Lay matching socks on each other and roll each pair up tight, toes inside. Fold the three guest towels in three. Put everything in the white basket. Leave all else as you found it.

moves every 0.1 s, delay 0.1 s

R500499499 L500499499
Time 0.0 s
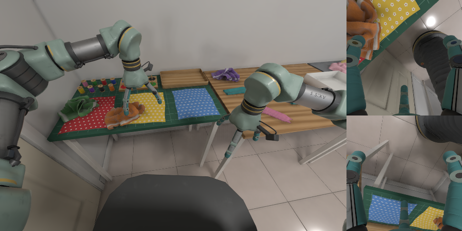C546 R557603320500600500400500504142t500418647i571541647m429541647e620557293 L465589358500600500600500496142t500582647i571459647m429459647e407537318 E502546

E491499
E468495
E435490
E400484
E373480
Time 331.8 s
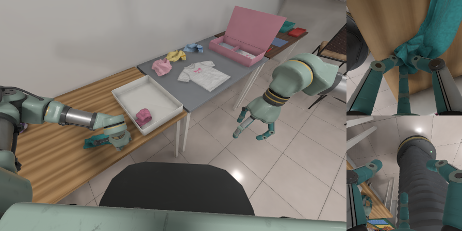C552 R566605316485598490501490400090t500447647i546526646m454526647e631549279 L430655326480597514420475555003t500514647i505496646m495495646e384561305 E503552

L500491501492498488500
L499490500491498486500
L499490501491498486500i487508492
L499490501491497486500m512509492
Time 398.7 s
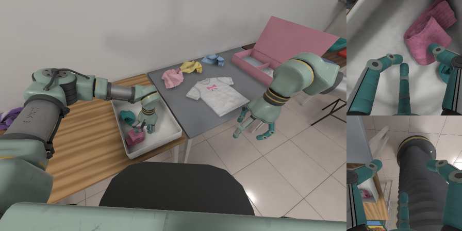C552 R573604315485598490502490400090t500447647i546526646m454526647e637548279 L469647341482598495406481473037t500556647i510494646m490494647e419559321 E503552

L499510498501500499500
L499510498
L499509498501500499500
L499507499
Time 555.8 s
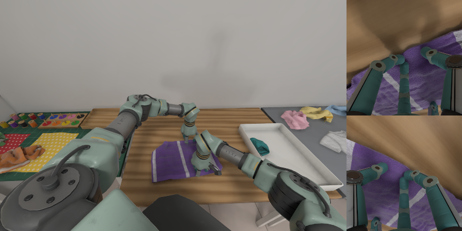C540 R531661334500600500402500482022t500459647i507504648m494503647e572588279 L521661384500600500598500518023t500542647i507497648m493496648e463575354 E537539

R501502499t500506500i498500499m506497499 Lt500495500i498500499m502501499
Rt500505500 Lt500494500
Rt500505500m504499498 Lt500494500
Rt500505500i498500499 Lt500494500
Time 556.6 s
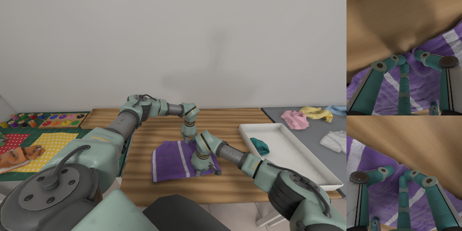C540 R531661334500600500402500482012t500470647i507503648m496501648e572588279 L521661384500600500598500518012t500529646i506497647m494497647e463575354 E537539

Rt500505500 Lt500495500
R501501499t500505500 Lt500494499
Rt500505500 Lt500493499
Rt500506500
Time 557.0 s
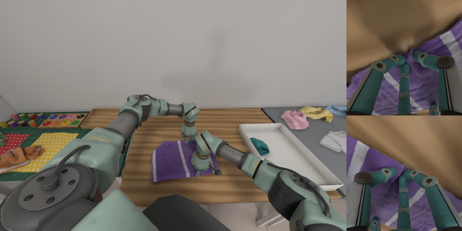C540 R531661335500600500402500482008t500476647i507503648m496501648e572588279 L521661384500600500598500518010t500526647i506497647m494497647e463575354 E537539

R501502498t500506500 Lt500496499i494503497m506503497
Rt500507499 Lt500489496i485508491m514508491
R500502498t500505498i494497497m506498497 Lt500483492i478513484m521512484
Rt500511495i485492491m515492491 Lt500482491i476514482m522512483
Rt500517492i478487485m522488484 Lt500486493
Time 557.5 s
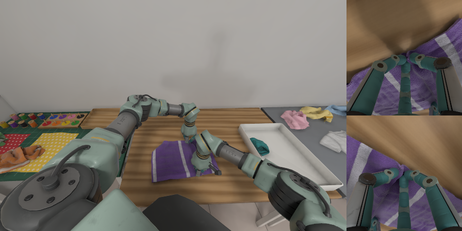C540 R531661334500600500402500482006t500480647i507504648m496502648e572588279 L521661384500600500598500518004t500520645i506500646m495501646e463575354 E537539

R500501498t500518491i475486482m524487481
hold
L499502498
R501502499m523489483
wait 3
R500497498 L500497498
R500493498500501500500 L500493498500501501500
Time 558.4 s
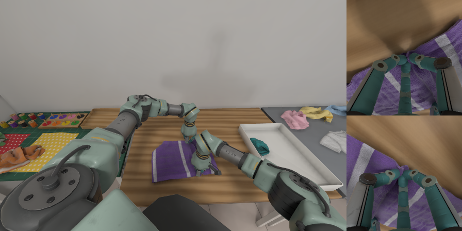C540 R531661334500600500402500482003t500482646i507501647m498499646e572588279 L521661384500600500598500518004t500519645i506500646m496501645e463575354 E537539

R500486498 L500486498
R499479498 L500479498
R499473498500501499500 L500472498500501500500
R499469497500502499500 L501468498
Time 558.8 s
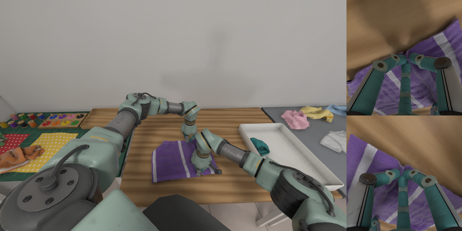C540 R530658334500600500402500482003t500482646i507500647m498498646e573586279 L521658383499600500599501517004t500519645i506500646m496501645e462573353 E537539

R499468497 L501467498500501500500
R500467498500502500500 L502467498500501500500
R500468498 L502467498500502500500
R501467498500502500500 L503467498
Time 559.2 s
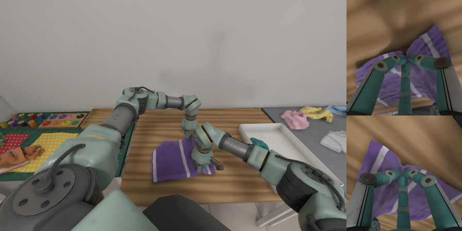C540 R530648334500600500401500484003t500482646i507500647m498498646e575580280 L521648383499600500599501516004t500519645i505500646m496501645e461568355 E537539

R501468497 L503467498500502500500
R501467496500502500500 L504467497
R501468496 L505467497500502500500
R502468496500502500500 L505468497
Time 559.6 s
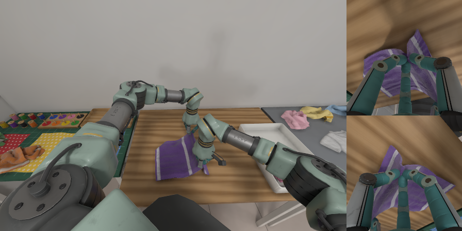C540 R530639333500600500401500486003t500482646i507500647m498498646e577574281 L522639383500600500599500514004t500519645i505500646m495501645e460562355 E537539

R503468496500502500500 L506468497500502500500
R503468496 L506468497
R503468497500502500500 L507468497500502500500
R503468496 L507467497
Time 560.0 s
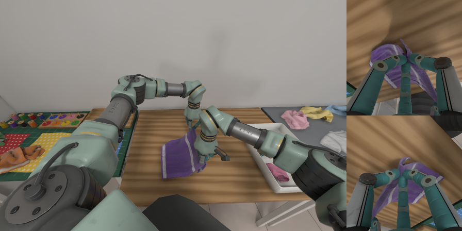C540 R531629332500600500401500488003t500482646i507500647m498498646e579568281 L524629383500600500599500512004t500519645i505500646m495501645e460556356 E537539

R503468497500502500500 L507467496500502500500
R503468496 L507467496
R504468496500502500500 L508468496500502500500
R504468496 L507468497
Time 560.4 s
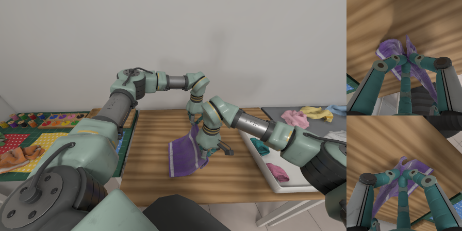C540 R532620332500600500401500490003t500482646i507500647m498498646e581562281 L526620382500600500599500511004t500519645i505500646m495501645e461551355 E537539

R504468496500502500500 L507468497500502500500
R503468497 L506468497
R503468497500502500500 L507467497501502500500
R504468497 L507467497
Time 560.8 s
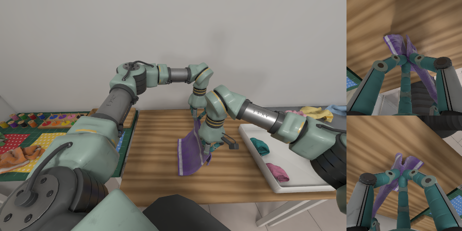C540 R533610331500600500400500492003t500482646i507500647m498498646e582555281 L528610382500600500600500509004t500519645i505500646m495501645e463545355 E537539

R504468496 L507467497
R504468496500501500500e501483498 L507468497500501501500
R504468497500501500500 L507468497
R504468497500502500500 L507468497500502500500
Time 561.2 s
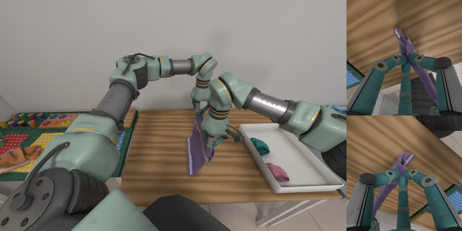C540 R534601331500600500400500493003t500482646i507500647m498498646e583548280 L530601381500600500600500507004t500519645i505500646m495501646e465539354 E537539

R505468497 L507468497500502500500
R505468496500502500500 L507468497
R505468496 L507468497500501500500
R505468497500502500500 L507468497500501500500
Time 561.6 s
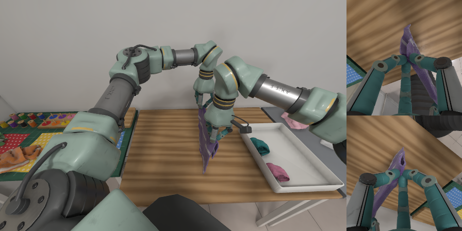C540 R536591330500600500400500495003t500482646i507500647m498498646e583542279 L533591381500600500600500505004t500519645i505500646m495501646e468534352 E537539

R505470497 L507469497500501500500
R505472497 L506472497
R504477497500501500500 L506476497500501500500
R503481498 L505481497500501500500
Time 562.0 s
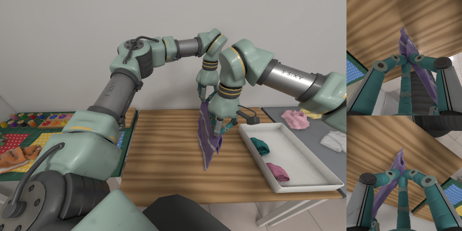C540 R537582330500600500400500496003t500482646i507500647m498498646e583535278 L535582381500600500600500504004t500519645i505500646m495501646e471528351 E537539

R502488498 L503487498
hold
hold
R500498498
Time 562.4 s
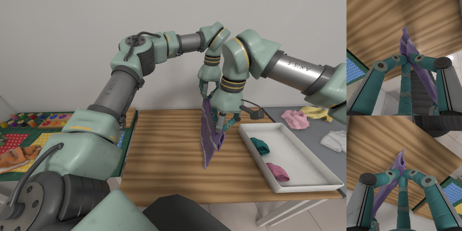C540 R538578330500600500400500497003t500482646i507500647m498498646e583532278 L536578381500600500600500504004t500519645i505500646m495501646e472526350 E537539

hold
hold
hold
hold
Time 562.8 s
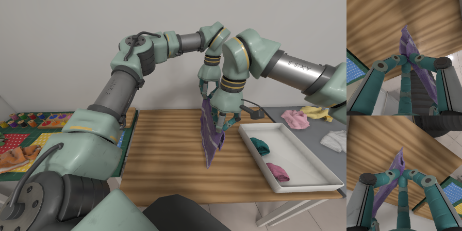C540 R538578330500600500400500497003t500482646i507500647m498498646e583532277 L536578381500600500600500504004t500519645i505500646m495501646e472525349 E537539

hold
hold
hold
hold
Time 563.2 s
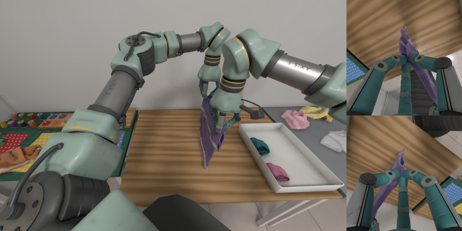C540 R538578330500600500400500497003t500482646i507500647m498498646e583532277 L536578381500600500600500504004t500519645i505500646m495501646e472525350 E537539

hold
hold
hold
hold
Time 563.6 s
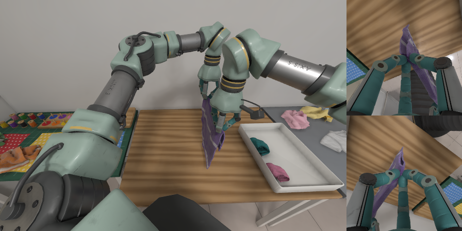C540 R538578330500600500400500497003t500482646i507500647m498498646e583532277 L536578381500600500600500504004t500519645i505500646m495501646e472525349 E537539

hold
hold
hold
hold
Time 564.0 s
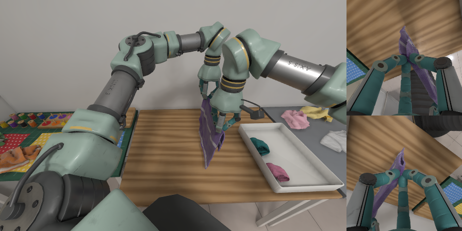C540 R538578330500600500400500497003t500482646i507500647m498498646e583532277 L536578381500600500600500504004t500519645i505500646m495501646e472525349 E537539

hold
hold
hold
hold
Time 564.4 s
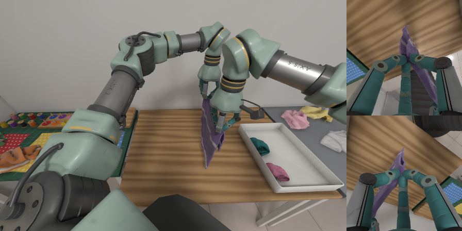C540 R538578330500600500400500497003t500482646i507500647m498498646e583532277 L536578381500600500600500504004t500519645i505500646m495501646e472525349 E537539

hold
hold
hold
hold
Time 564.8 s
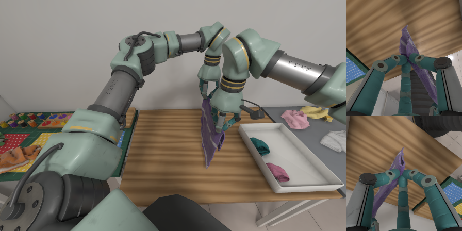C540 R538578330500600500400500497003t500482646i507500647m498498646e583532277 L536578381500600500600500504004t500519645i505500646m495501646e472525349 E537539

hold
hold
hold
hold
B503496500
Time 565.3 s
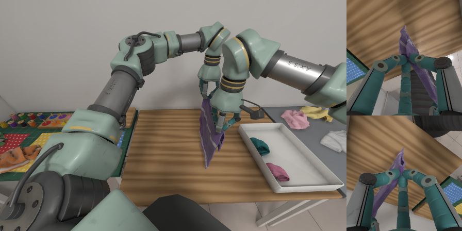C540 R538578330500600500400500497003t500482646i507500647m498498646e583532277 L536578381500600500600500504004t500519645i505500646m495501646e472525349 E537539

B508490500
B514483500
B519477500
B525470500
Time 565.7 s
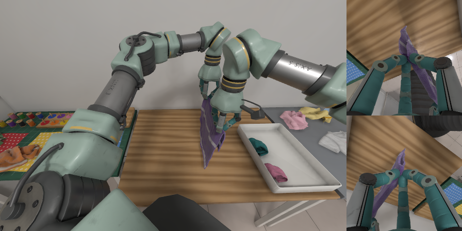C540 R540578330501600500400501497003t500482646i507500647m498498646e586532277 L538578381500600500600500504004t500519645i505500646m495501646e476526350 E537539

L502499498 B530463500
B534458500
B537454500
B541450500
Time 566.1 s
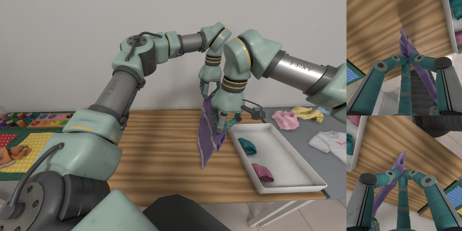C538 R544578333500600500400500498003t500482646i507500647m498498646e589532280 L542578384500600500600500503004t500519645i505500646m495501646e479525353 E537539

B544446500
B546444500
B547442500
B548441500
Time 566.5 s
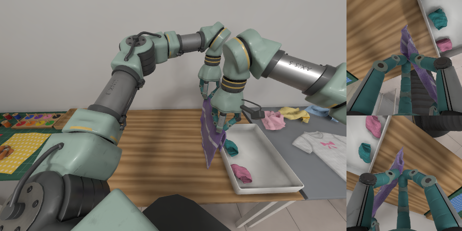C539 R546579330500600500400500496003t500482646i507500647m498498646e591532278 L544579381500600500600500504004t500519645i505500646m495501646e481526350 E537539

B549440501
B548441501
B547443500
B544445500
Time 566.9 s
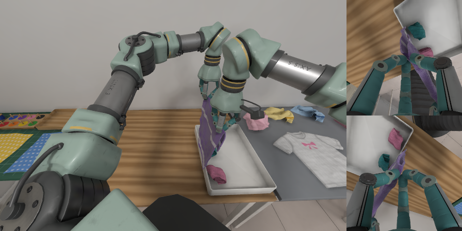C539 R544578330500600500400500495003t500482646i507500647m498498646e590531279 L542578381500600500600500505004t500519645i505500646m495501646e479525349 E537539

B542448500
B539452500
B535457500
B531462500
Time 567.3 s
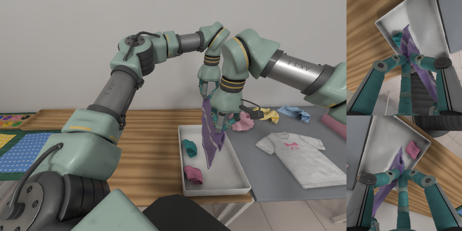C539 R543578328500600500400500497003t500482646i507500647m498498646e587531276 L541578379500600500600500504004t500519645i505500646m495501646e477525348 E537539

B526468500
B522474500
B516481500
B510487500
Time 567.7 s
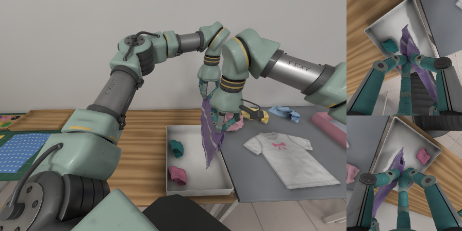C539 R538580328500600500400500496003t500482646i507500647m498498646e583533277 L536580379499600500600501505004t500519645i505500646m495501646e472527347 E537539

hold
hold
hold
hold
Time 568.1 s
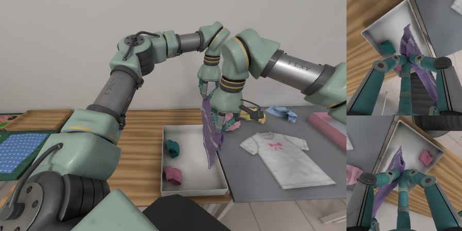C539 R539579330500600500400500495003t500482646i507500647m498498646e584532278 L537579381500600500600500505004t500519645i505500646m495501646e473526349 E537539

hold
hold
hold
hold
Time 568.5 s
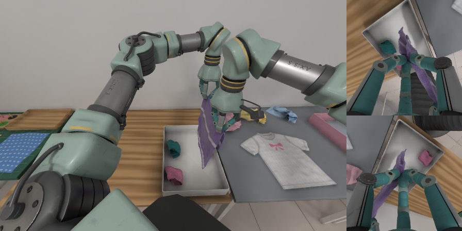C539 R541577329500600500400500496003t500482646i507500647m498498646e587530277 L539577380500600500600500505004t500519645i505500646m495501646e476524348 E537539

hold
hold
hold
hold
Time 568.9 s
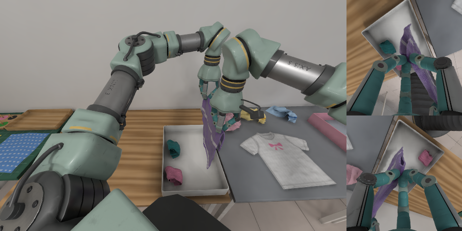C539 R540579330500600500400500495003t500482646i507500647m498498646e586532278 L537579381500600500600500505004t500519645i505500646m495501646e474526349 E537539

hold
hold
hold
hold
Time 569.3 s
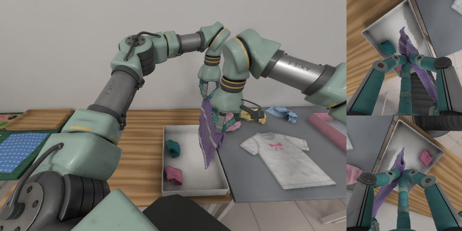C539 R540579330500600500400500495003t500482646i507500647m498498646e586532278 L538579381500600500600500505004t500519645i505500646m495501646e475526349 E537539

L499498498
hold
hold
hold
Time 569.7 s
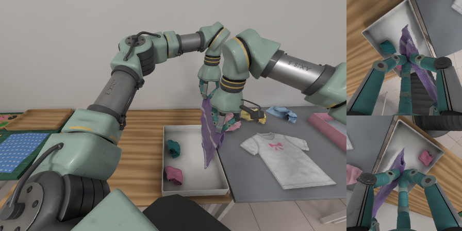C539 R540579330500600500400500495003t500482646i507500647m498498646e586532278 L538579381500600500600500505004t500519645i505500646m495501646e475526349 E537539

hold
hold
hold
hold
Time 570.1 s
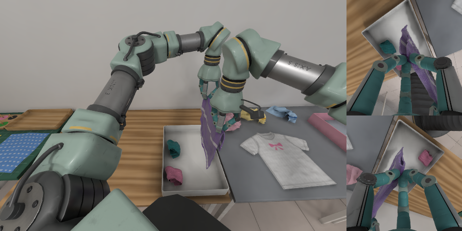C539 R540579330500600500400500495003t500482646i507500647m498498646e586532278 L538579381500600500600500505004t500519645i505500646m495501646e475526349 E537539

hold
hold
hold
hold
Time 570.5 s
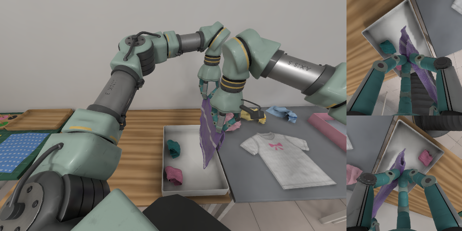C539 R540579330500600500400500495003t500482646i507500647m498498646e586532278 L538579381500600500600500505004t500519645i505500646m495501646e475526349 E537539

hold
hold
hold
hold
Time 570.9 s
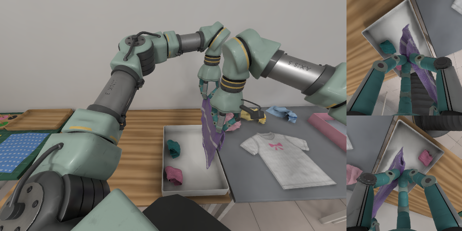C539 R540579330500600500400500495003t500482646i507500647m498498646e586532278 L538579381500600500600500505004t500519645i505500646m495501646e475526349 E537539

hold
hold
hold
hold
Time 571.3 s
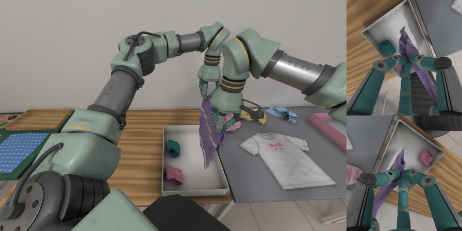C539 R540579330500600500400500495003t500482646i507500647m498498646e586532278 L538579381500600500600500505004t500519645i505500646m495501646e475526349 E537539

hold
hold
hold
hold
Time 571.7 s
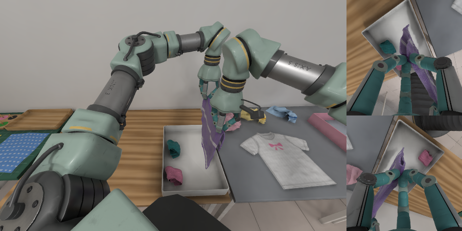C539 R540579330500600500400500495003t500482646i507500647m498498646e586532278 L538579381500600500600500505004t500519645i505500646m495501646e475526349 E537539

hold
hold
hold
hold
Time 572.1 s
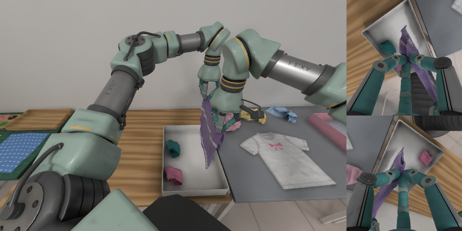C539 R540579330500600500400500495003t500482646i507500647m498498646e586532278 L538579381500600500600500505004t500519645i505500646m495501646e475526349 E537539

hold
hold
hold
hold
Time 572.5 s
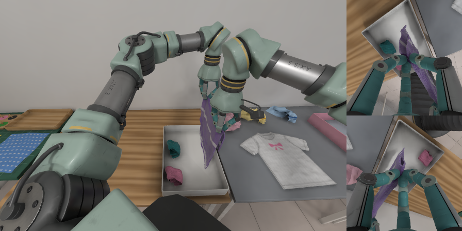C539 R540579330500600500400500495003t500482646i507500647m498498646e586532278 L538579381500600500600500505004t500519645i505500646m495501646e475526349 E537539

hold
hold
hold
R502500498 L503500498
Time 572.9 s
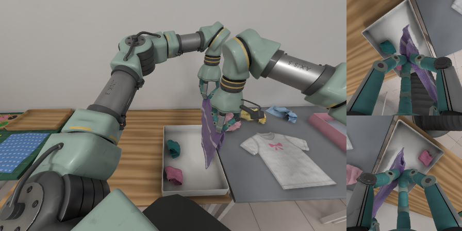C539 R540579330500600500400500495003t500482646i507500647m498498646e586532278 L538579381500600500600500505004t500519645i505500646m495501646e475526349 E537539

R505501498 L505501498
R509504499 L509504499
R512506499 L512505499
R514508499 L514508499
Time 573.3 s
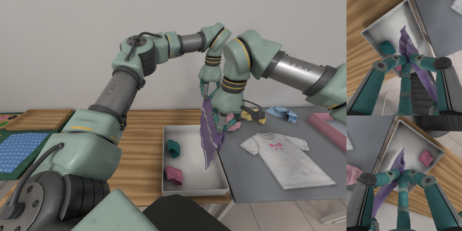C539 R541579330500600500400500496003t500482646i507500647m498498646e587533278 L539579381500600500600500505004t500519645i505500646m495501646e476526349 E537539

R514509499 L515509499
R513510499 L513510499
R511511499 L511511499
R508512499 L508511498
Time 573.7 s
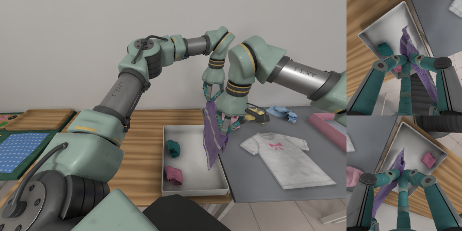C539 R545582330500600500400500496003t500482646i507500647m498498646e589535277 L543582382500600500600500505004t500519645i505500646m495501646e480528349 E537539

R506512499 L506512498
R504513498 L503512498
R502514498 L502514498
R501515498 L500515498
